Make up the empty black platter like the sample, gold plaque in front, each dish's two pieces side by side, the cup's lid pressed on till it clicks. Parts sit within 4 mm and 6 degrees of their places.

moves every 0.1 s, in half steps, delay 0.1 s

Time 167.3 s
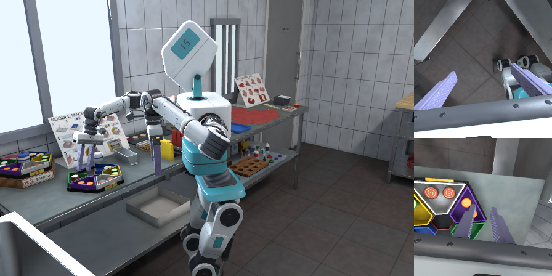C518 R363661613480596478436470429035e406597697 L459631555500600500474500596128e515592514

B462498564
B459497570
R502498498 L502498500 B456497574
B455497577
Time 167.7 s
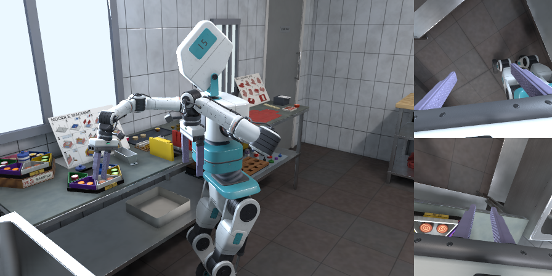C518 R391661589485596474453471417035e416597680 L497631553500600500454500589128e561592524

L502500500 B454497577
B455496576
B456497574
B459497570
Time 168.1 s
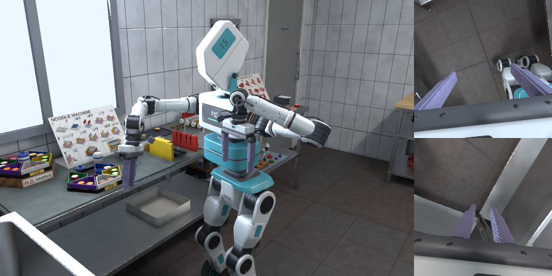C518 R428661570492596472473471408035e431597665 L540631560500600500435500576128e608593547

B463498564
B467498556
R496502501 B472499547
B478499538
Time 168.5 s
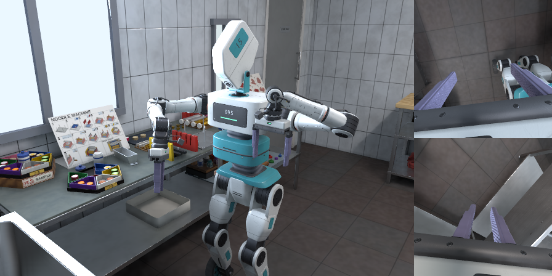C518 R457661562496596471490470405035e443597656 L569631572500600500422500563128e639593571

L496500499 B484499528
R498502500 B491500516
R496502501 L496500499 B496500505
B495500498
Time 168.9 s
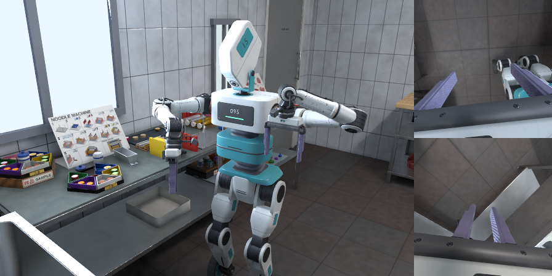C518 R467661561498595470495470405035e447597654 L578631577500600500419500559128e647592579

B487500495
B478500493
L504498503 B469500491
B462501488
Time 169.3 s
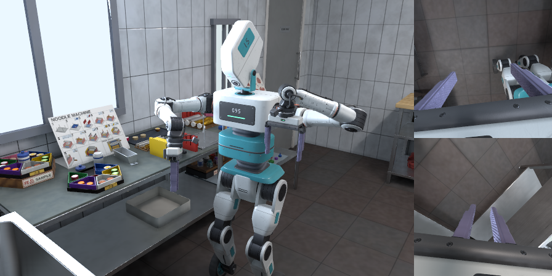C518 R469661570498596471493470405035e452597663 L581631583500600500420500560128e650592584

B455501486
B449501484
B443501483
B439501481
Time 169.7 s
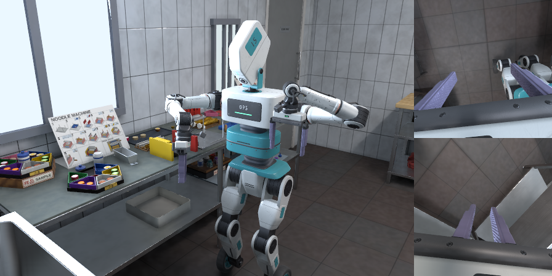C518 R477661592496596471489470405035e464597685 L589631599500600500423500564128e659592597

B436501480
R500498502 B433501479
B431501478
B430502478
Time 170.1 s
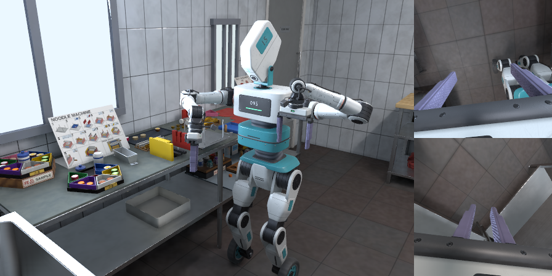C518 R489661621494595471483470406035e482597715 L602631621500600500428500569128e671592614

B431502478
B432501479
L498500500 B435501479
B438501480
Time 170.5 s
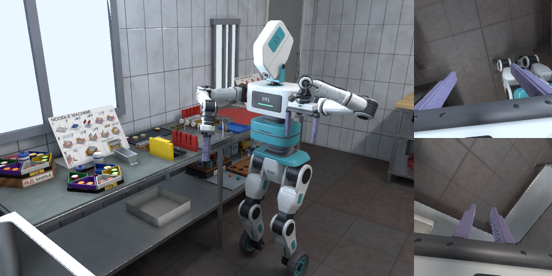C518 R504661649493595471477470407035e503597743 L616631642500600500432500574128e684592631

B443501482
R500502498 L500502498 B448501484
B453501485
B460501487
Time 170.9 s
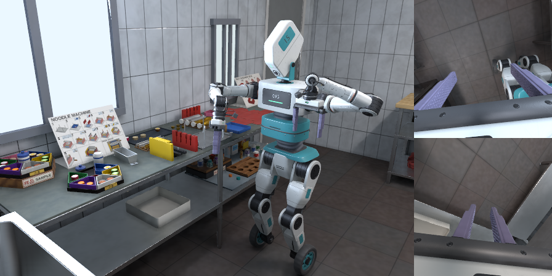C518 R516661670491595471472470409035e521597765 L628631657500600500436500577128e696592643

L500500500 B468500490
R498502498 B475500492
B483500495
B492500497
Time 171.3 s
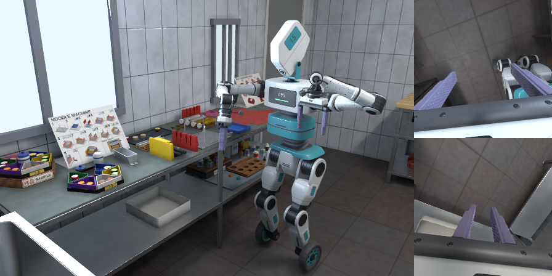C518 R523661681490595472469470410035e530597775 L634631665500600500438500579128e702592648

hold
hold
hold
hold
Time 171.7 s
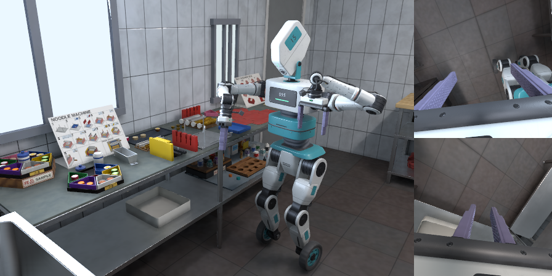C518 R523661681490595472469470410035e530597775 L634631665500600500438500579128e702592649

hold
hold
R496486515500506500540
R492474535500514498540
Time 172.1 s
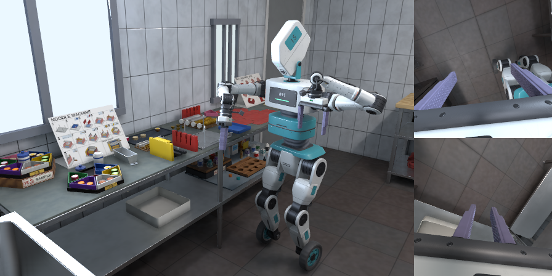C518 R523660682490596472468470410035e529597776 L634631665500600500438500579128e702592649

R484472562501524496540
R481482584501532494540
R477488592501536494540
R477492594501538494527
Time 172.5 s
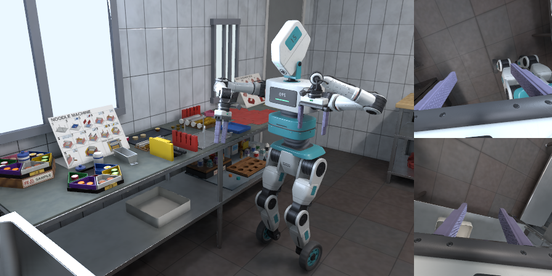C518 R519655699487596475448472420090e524593791 L634631665500600500438500579128e702592649

R477494594501538494500
R479496594501536494500
R479498594501536494500
R479496594501536494500
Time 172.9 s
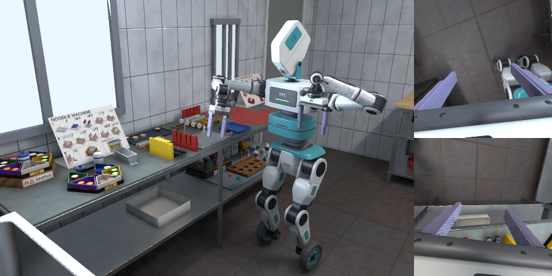C518 R514654719484596478426474438102e520593809 L634631665500600500438500579128e702592649

R479496594501536496500
R481496592499536496500e506498578
R481496592499538494500e511496583
R483494593499538494500
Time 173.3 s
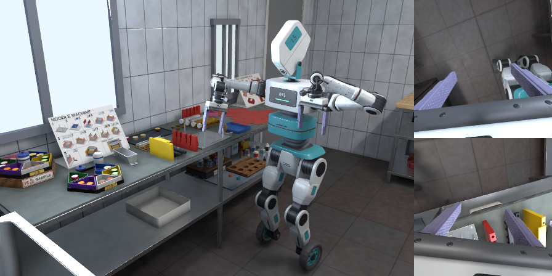C518 R509653740482597482411476462102e521592827 L634631665500600500438500579128e702592649

R483496593499536496500
R483496593499536496500
R485496593499536496500
R487496593496536497500
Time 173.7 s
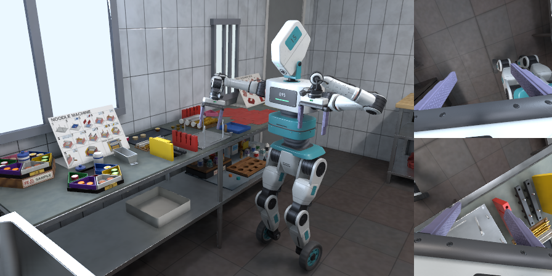C518 R505652760481597485403479488102e526595845 L634631665500600500438500579128e702592649

R487496593496536497500
R487494593496538497500
R489494593498538498500
R489496591496536497500
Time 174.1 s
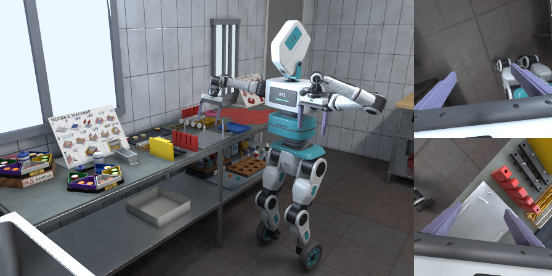C518 R502651781478597487403480517102e535600861 L634631665500600500438500579128e702592649

R491496592496536497500
R491496594496536497500
R491496594496536497500
R493496592496538499500
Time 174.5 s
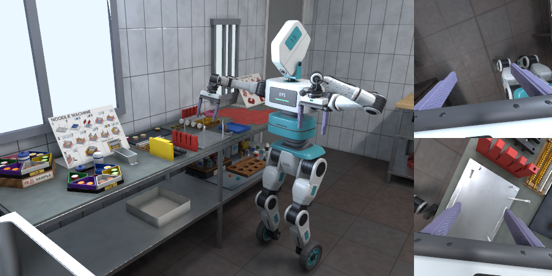C518 R500650801477597490411483543102e547605873 L634631665500600500438500579128e702592649

R495496592496538499500
R495496592496536499500e552530531
R495496594498536500500
R495496594498538502500
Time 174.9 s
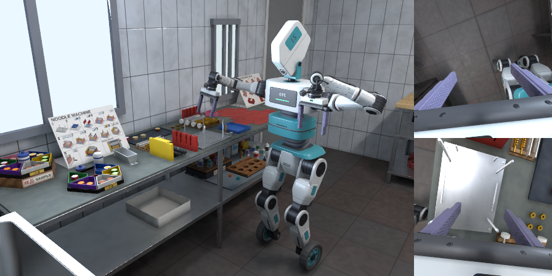C518 R499649822475596493427486567102e559611882 L634631665500600500438500579128e702593649

R497494595496538501500
R499494593496536501500
R499496593496536501500
R499496593498536502500
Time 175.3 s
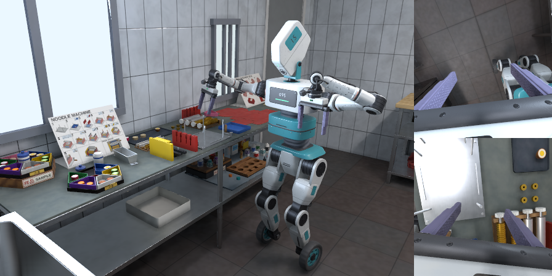C518 R498648842472596497449488585102e571615886 L634631665500600500438500579128e702592649

R501496593498536502500e550494516
R501496593497538504500e546484513
R503494596497538504500e543494511
R503494596497536504500e534506505
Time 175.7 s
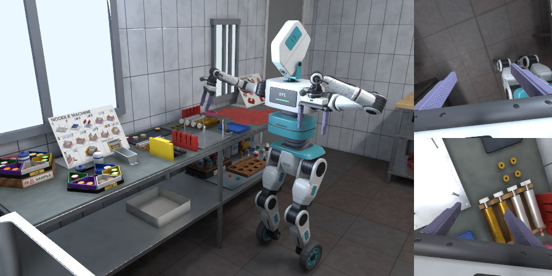C518 R499647863470596502475490596102e581614889 L634631665500600500438500579128e702592649

R505496596497536504500
R507498594497538504500
R507496594499538504500
R507494594499536504500e516504503
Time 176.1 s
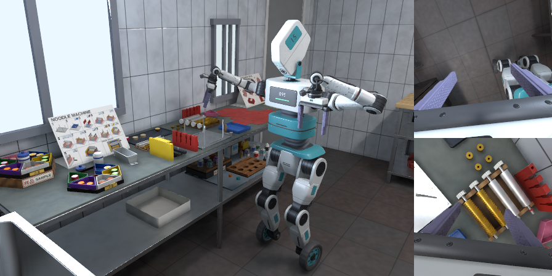C518 R500646884469595509503492600102e587615890 L634631665500600500438500579128e702592649

R507494594499536506500e512504502
R509494595499538506500e510500502
R511494595499538504500e506494501
R513496595499536504500e502496500
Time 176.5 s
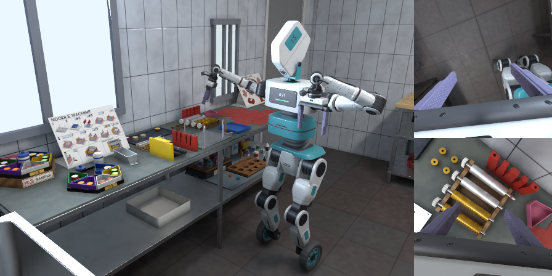C518 R502645905470594515531495595102e589615891 L634631665500600500438500579128e702592649

R513496595501536506500
R515494596501538506500
R515494598501538504500
R515494596501536504500
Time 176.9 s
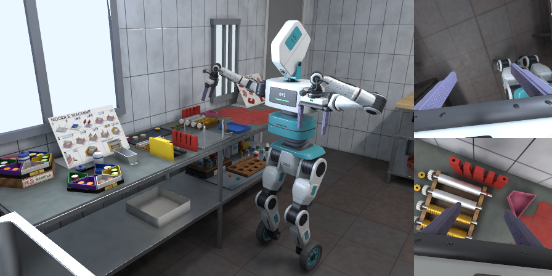C518 R505644926472593523557497582102e589613891 L634631665500600500438500579128e702592649

R515496596503536505500e486492498
R515500596503538507500e478492499
R515514596503538505500e474494496
R516532592505536505500
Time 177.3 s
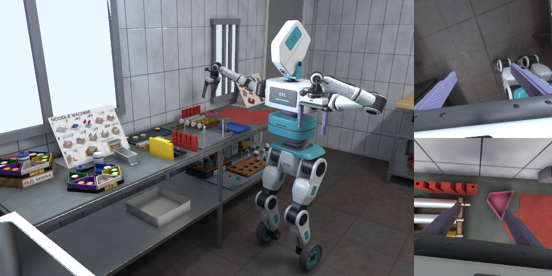C518 R508645947476592531578499563102e584610890 L634631665500600500438500579128e702592649

R512560579503530505500
R510582564504524503500
R505596543504516503500
R504600525504510503500e496542497
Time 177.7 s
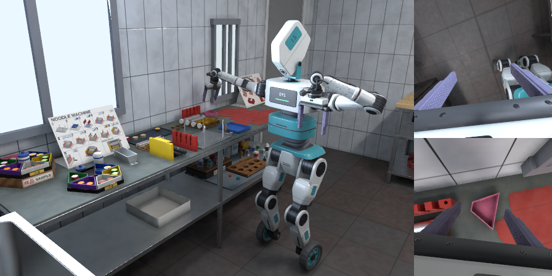C518 R511661962481591536588500547102e580613889 L634631665500600500438500579128e702592649

R502584512
R497560504
R498530500
R500510498
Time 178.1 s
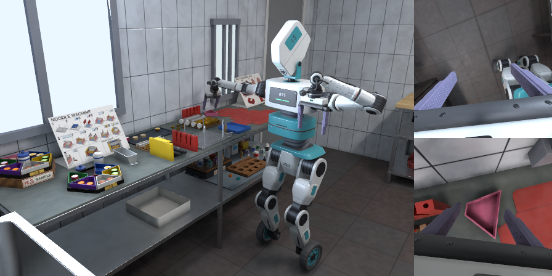C518 R511675963481591538589500545102e580619888 L634631665500600500438500579128e702592649

hold
hold
R500512500
R500526498
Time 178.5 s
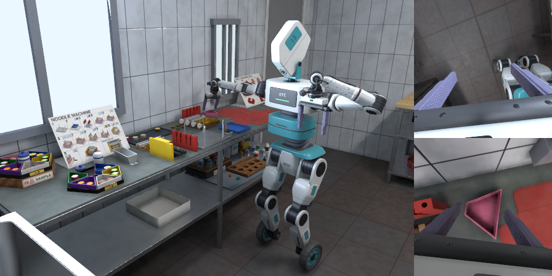C518 R511676963481591538589500546102e580620888 L634631665500600500438500579128e702592649

R500532498
R500530498
R502526498
R502518500
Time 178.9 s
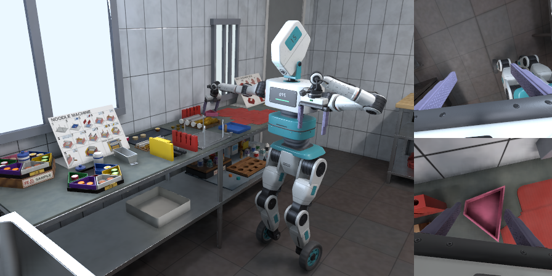C518 R511683963481591538589500545102e581622888 L634631665500600500438500579128e702592649

R500510500
hold
hold
R500498500498500500497
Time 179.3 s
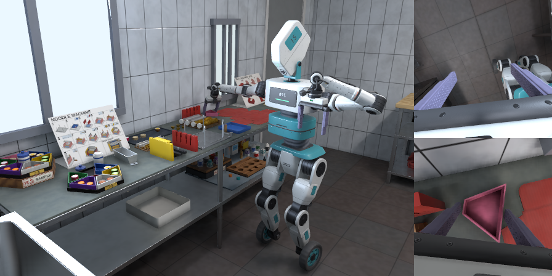C518 R511684963481591538589500546102e581623888 L634631665500600500438500579128e702592649

hold
hold
R500500500502500500497
hold
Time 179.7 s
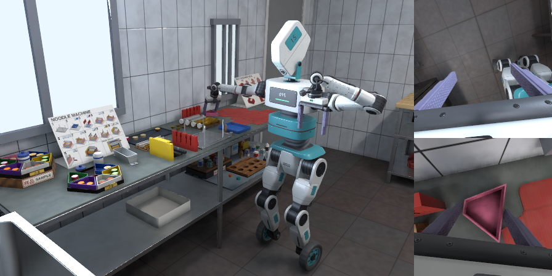C518 R511684963481591537589500546097e580622888 L634631665500600500438500579128e702592649

R500502500500500500497
R500500500
R500500500500500500497
hold
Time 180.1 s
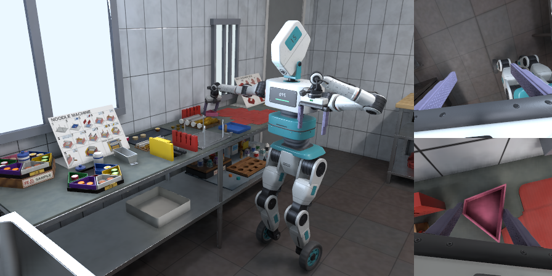C518 R511684963481591537589500546091e580622888 L634631665500600500438500579128e702592649

R500500500500500500497
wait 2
R500496500
R500478500
R500456500
R498446500e497484504
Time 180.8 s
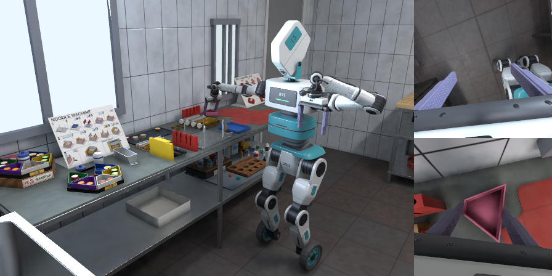C518 R511679963481591537589500546090e581620888 L634631665500600500438500579128e702592649

R500448500
R500468500
hold
hold
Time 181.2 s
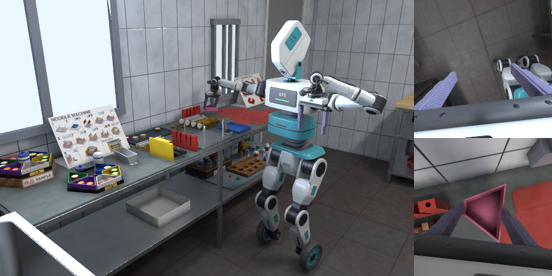C518 R511672963481591537589500546090e581618889 L634631665500600500438500579128e702592649

hold
hold
R501478496
R501454492
R505430479
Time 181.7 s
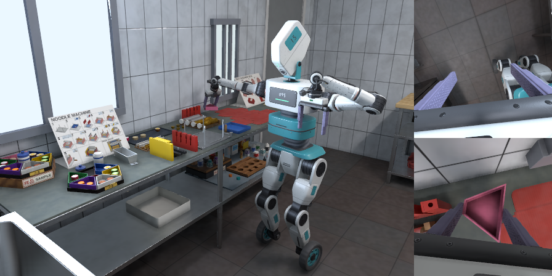C518 R511668962481591537589500546090e581616889 L634631665500600500438500579128e702592649

R508416463e525484506
R510410449
R509414441
R510418435
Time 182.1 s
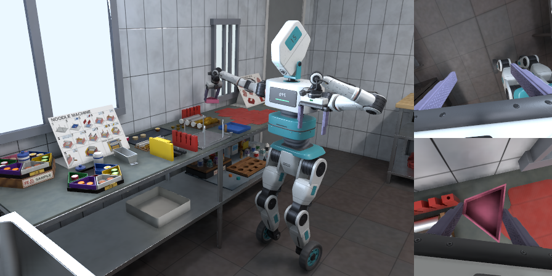C518 R513649952480591538589500546090e588612891 L634631665500600500438500579128e702592649

R511420431e514488502
R513422429e510486502
R513424429e515462504
R513424429e524438502
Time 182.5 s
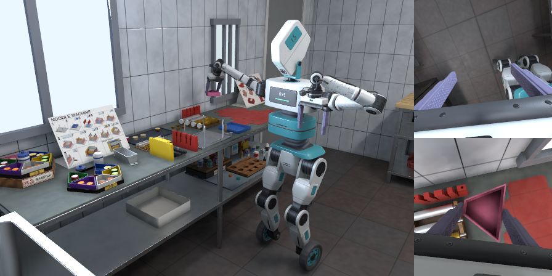C518 R516632937480590538589500546090e592607891 L634631665500600500438500579128e702592649

R512424427e527424498
R512424427e525420494
R514424427e524418488
R512424427e519416483
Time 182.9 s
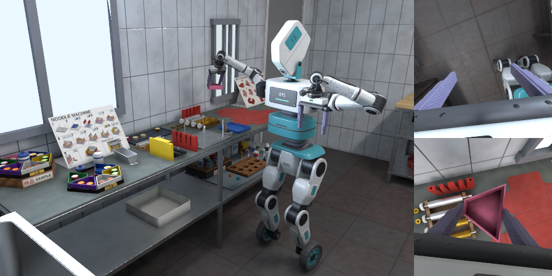C518 R519615921481590538589500546090e597591890 L634631665500600500438500579128e702592649

R511426431e509432483
R509440445e500458488
R506460460e500466488
R503480480e504476490
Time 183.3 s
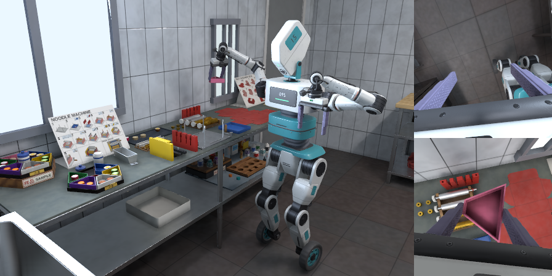C518 R521602909481591538589500546090e599579887 L634631665500600500438500579128e702592649

hold
hold
hold
hold
